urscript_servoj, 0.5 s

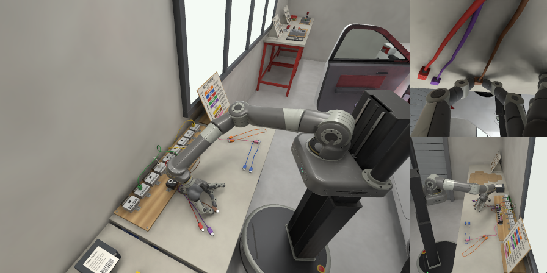R joints 33 97 67 74 159 -107 -3, 523 93 23, -61 22 -76, -33 -94 0, 14, tips 0 -21 176, 30 124 158, 0 16 178, -30 123 158. Torso joints 892. Base. Camera 528 639 951, 4 -76 -65, -100 -4 -1
servoj([0.5789, 1.6920, 1.1643, 1.2864, 2.7675, -1.8662, -0.0477])
rq_move(231)
set_thumb([0.000, -0.021, 0.176])
set_index([0.030, 0.124, 0.158])
set_middle([0.000, 0.016, 0.178])
set_ring([-0.030, 0.123, 0.158])
set_torso([0.892])
set_base([0.000, 0.000, 0.0000])

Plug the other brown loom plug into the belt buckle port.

servoj([0.5771, 1.6920, 1.1616, 1.2853, 2.7662, -1.8670, -0.0452])
rq_move(255)
set_thumb([0.000, -0.007, 0.170])
set_index([0.030, 0.114, 0.165])
set_middle([0.000, -0.004, 0.169])
set_ring([-0.030, 0.108, 0.169])
